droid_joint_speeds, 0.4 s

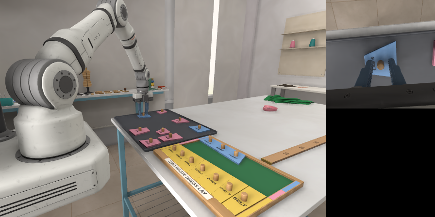R joints -40 50 87 1 42 135, 525 399 27, 0 1 -100, 100 -9 0, 30. Torso joints 488. Base. Camera 54 -505 318, 54 80 -25, 83 -56 0

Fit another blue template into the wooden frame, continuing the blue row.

[0.00, 0.01, -0.02, 0.01, 0.03, -0.01, 1.00, 0.000, 0.000, 0.000, 0.000]
